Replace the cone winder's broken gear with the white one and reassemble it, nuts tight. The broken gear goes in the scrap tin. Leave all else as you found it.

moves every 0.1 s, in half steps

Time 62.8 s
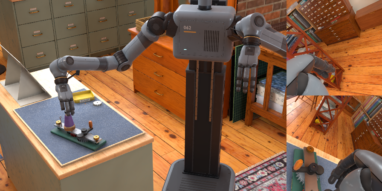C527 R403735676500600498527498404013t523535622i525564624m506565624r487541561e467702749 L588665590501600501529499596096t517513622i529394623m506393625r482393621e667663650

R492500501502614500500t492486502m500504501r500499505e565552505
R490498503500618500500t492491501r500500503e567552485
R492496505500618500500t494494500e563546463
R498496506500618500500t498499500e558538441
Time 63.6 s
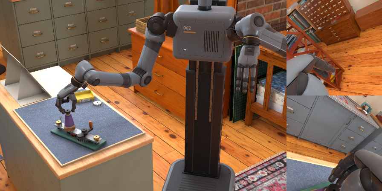C527 R400734677500600497400500502029t516524624i525569625m506569625r487540567e493719734 L587665590501600501529499596096t517513622i529394623m506393625r482393621e666663650

R500500502502618500500
R502500504504618500500
R502500504504618500500e459444389
R502500502504610500500
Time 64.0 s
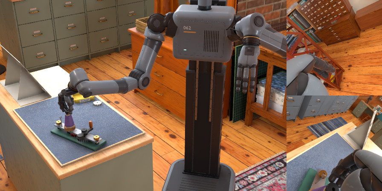C527 R399734677500600497438502578028t517524624i525569625m506569625r487540567e490713713 L588665590501600501529499596096t517513622i529394623m506393625r482393621e667663650

R502498502504570500500
R504498502
hold
hold
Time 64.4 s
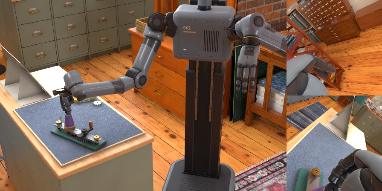C527 R400734677500600498455501589028t517524624i525569625m506569625r487540567e487708706 L587665590501600501529499596096t517513622i529394623m506393625r482393621e667663650

R504500504500500500500
R502502502
hold
R502502500
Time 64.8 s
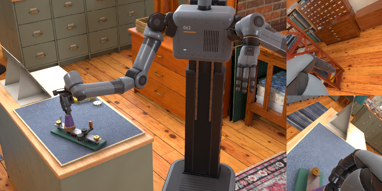C527 R400735677500600499455501589028t517524624i525569625m506569625r487540567e487708706 L587665590501600501529499596096t517513622i529394623m506393625r482393621e667663650

hold
R504500502
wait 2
Rt500503500i500498500
Rt500506499i500496499m500498499r500500499
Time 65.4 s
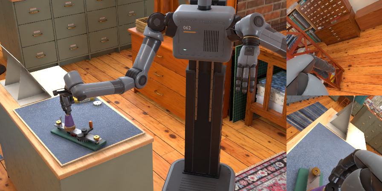C527 R400734677500600499455501589027t517525624i525569625m506569625r487540567e487708706 L587665590501600501529499596096t517513622i529394623m506393625r482393621e667663650

Rt501510498i500494499m500496499r500500497
Rt501513497i499492498m500493498
Rm500494498r500500497
Rt501509497i499492498m500493498r500500497
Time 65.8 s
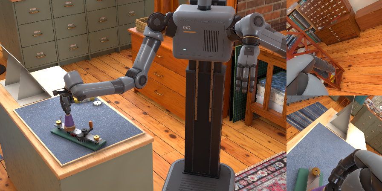C527 R400735677500600499455501589019t517531623i525567625m506567624r487540563e487708706 L587665590501600501529499596096t517513622i529394623m506393625r482393621e667663650

R502502504500474500500t501508498m500494499r500500497
R500506506500428500500t501509497m500494498r500500497
R503506508498396500500r500500497
R503506508498386500500e519538589
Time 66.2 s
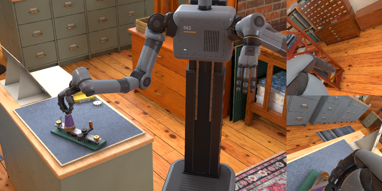C527 R400735678500600498414501550019t517530623i525566624m506566624r487540559e491714717 L588665590501600501529499596096t517513622i529394623m506393625r482393621e667663650

R500506506500384500500m500496499r500501498e505526590
R500506504500382500500
R500506504498384500500
R500504504498384500500t500511497i500495499r500501499
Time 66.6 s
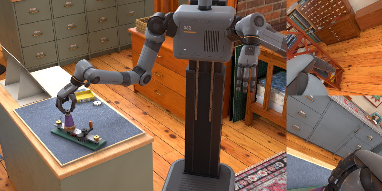C527 R400734678499600500406499465019t517530623i525565624m506565624r487541558e492719738 L588665590501600501529499596096t517513622i529394623m506393625r482393621e667663650

R500506506498384500500
R498506504498384498500
R498506504498384498500r500501499
R498506504498384498500
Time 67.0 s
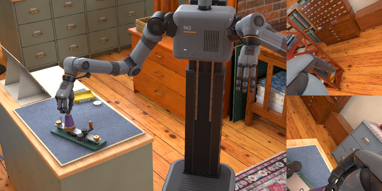C527 R400734678499600500467499406019t517530623i525565624m506565624r487542557e480712753 L588665591501600501529499596096t517513622i529394623m506393625r482393621e666663650

R498506504498384498500
R498506502498382498500e410432451
R500504502498410498500
R500504502498458498500
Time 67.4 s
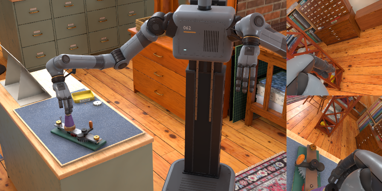C527 R400733678499600498538499408019t517530623i525565625m506565624r486543557e464700749 L587665590501600501529499596096t517513622i529394623m506393625r482393621e667663650

R502504500500488498500t500505499i500497500m500499500
Rt499500500i500499500m500501500
R502504500500526500500t500499500i500501500
R502506500500574500500t500499500i500502500m500502500
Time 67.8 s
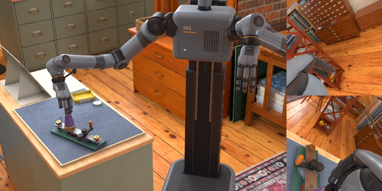C527 R400734678499600499526499403022t517527623i525566625m506566624r486543557e464700750 L587665590501600501529499596096t517513622i529394623m506393625r482393621e667663650

R502504502500606500500
R504500502500616500500m500501500e572556498
R504498500498618500500
R504498498498618500500
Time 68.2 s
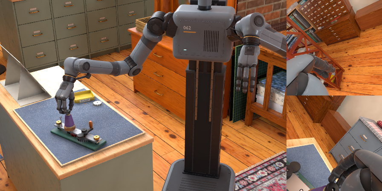C527 R400734678500600499443499418023t517528623i525567625m506567624r486543557e480712753 L588665590501600501529499596096t517513622i529394623m506393625r482393621e667663650

R502500498500618502500
R500500500500616502500
R500500500500616502500
R502500498502618502500
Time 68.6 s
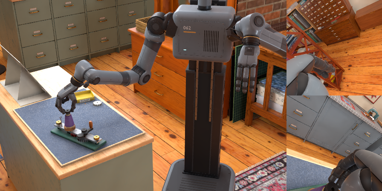C527 R400735678500600498400500491024t517527623i525567625m506567624r486543557e492718740 L587665590501600501529499596096t517513622i529394623m506393625r482393621e667663650

R502498498502618502500
R500498498502618502500
R500500500502618500500t500500501i500496500m500497501r500498510
R500500502502616500500t500504499i500496499m500499500
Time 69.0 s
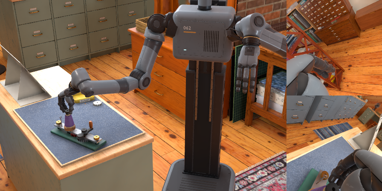C527 R400735678500600498430502572023t517527623i525566625m506566624r487541561e491714716 L588665590501600501529499596096t517513622i529394623m506393625r482393621e667663650

R500498502502590502500t501509498i500494498m500497499r500499506
R502498502502544502500t501513497i500494498m500496498r500500497
Rm500495498r500500497
R504496506500502500500t502509498m500496499r500500497
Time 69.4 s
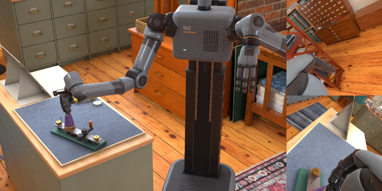C527 R399735678499600498455501589019t516530623i525565624m506566624r487541562e487708706 L587665590501600501529499596096t517513622i529394623m506393625r482393621e667663650

R504498504500474500500t502506499i500496499m500497499r500500497
R502498504500428500500t502508498i500495499m500497499e512528549
R504498504500396500500t501507498r500500497
R504500504500384500500r500501498
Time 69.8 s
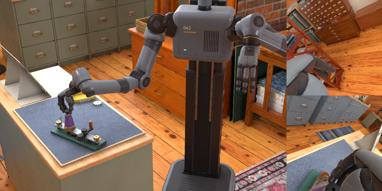C527 R400735678500600499414500550020t518529623i525565625m506565624r487541559e491715718 L587665590501600501529499596096t517513622i529394623m506393625r482393621e667663650

R502500504498384500500t500509498m500497499r500501498
R502500504498384500500t500510497i499494498e493510585
R502500504498384500500t500511497i499493498m500496499r500501499
R500500506498384500500t500512497i499492498m500495498r500501499
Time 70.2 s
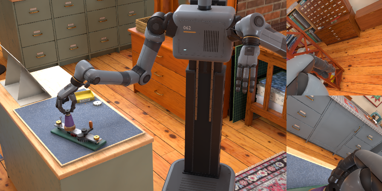C527 R400735678499600500406499465019t517530623i525565624m506565624r487542557e492718739 L587665590501600501529499596096t517513622i529394623m506393625r482393621e667663650

R500500506498384500500t500511497
R500500506498384500500
R500500504498384498500
R498500504498384498500e410444503
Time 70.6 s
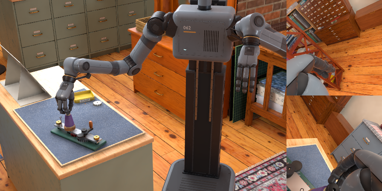C527 R400734678499600500468500405019t516529623i525564625m506565624r486543557e480711754 L587665590501600501529499596096t517513622i529394623m506393625r482393621e667663650

R498500504498384498500
R498498504498384498500
R498498502498410498500
R500498502498456498500
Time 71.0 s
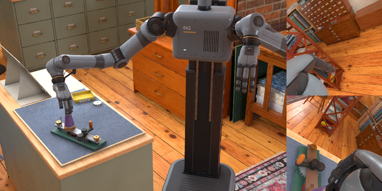C527 R400734678499600499539499408019t517529623i525564625m506565623r486543557e463699751 L587665590501600501529499596096t517513622i529394623m506393625r482393621e667663650

Rt500506499i500497499m500498500
Rt499500500i500499500m500501500
R502500502500528498500t500499500i500501500
R502500500500574500500t500499500i500502500m500502500e543540507
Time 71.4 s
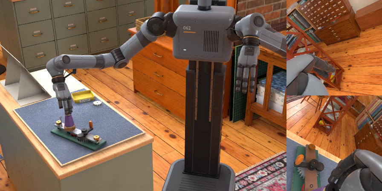C527 R400734678499600499525499403022t516527623i525566625m506566624r486543557e464699751 L587665590501600501529499596096t517513622i529394623m506393625r482393621e667663650

R502500500500606500500t500498500i500502500m500502500
R504500502498616500500
R504500502498616500500m500500499e569554478
R504500500500616500500m500499500
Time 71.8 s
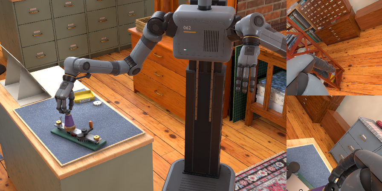C527 R400734678500600498443499418025t516526623i525568625m506567623r486543556e480711754 L588665591501600501529499596096t517513622i529394623m506393625r482393621e667663650

R502502498500616500500
R502502498500616502500
R504502500502616502500i500501500r500500501
R504500500502618500500r500499502
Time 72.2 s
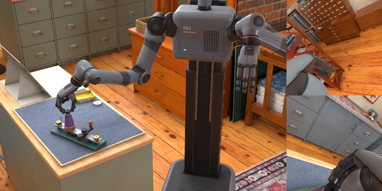C527 R400734678500600497400500492025t516526623i525568625m506566624r486543557e491718740 L587665590501600501529499596096t517513622i529394623m506393625r482393621e666663650

R502500498502618500500m500501500r500499505
R500500498504616500500r500499505
R500502500504616500500t500499500m500502501r500499505
R502500500504616500500r500499504
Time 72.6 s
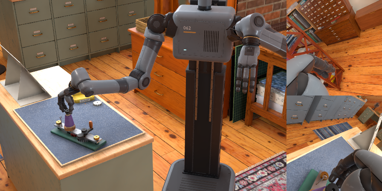C527 R399735678499600497431501572026t516525623i525568625m506568624r487541563e490714717 L587665590501600501529499596096t517513622i529394623m506393625r482393621e667663650

R504498502504590500500r500499504
R504498502502542500500
Rr500500502
hold
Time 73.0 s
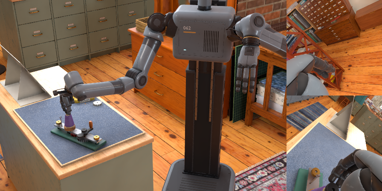C527 R399735678499600498455501589027t516525623i525568625m506568625r487540566e487708707 L587665590501600501529499596096t517513622i529394623m506393625r482393621e667663650

R502500502500500500500
hold
hold
Rt500505500i500495500m500496500
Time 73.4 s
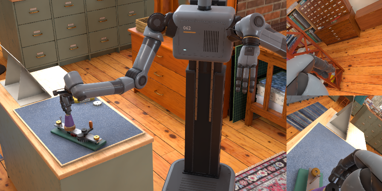C527 R399735678499600498455501589027t516525623i525568625m506568625r487540566e486708707 L587665590501600501529499596096t517513622i529394623m506393625r482393621e667663650

Rt501504499i500497499m500498499
Rt500501500i500497500m500498500
Rt500501500i500498500
Rt500506499i500496499m500497499r500500499
Rt501511497i499493498m500494498r500500497
R502500502500474500500t501512497i499493498m500494498e497504510
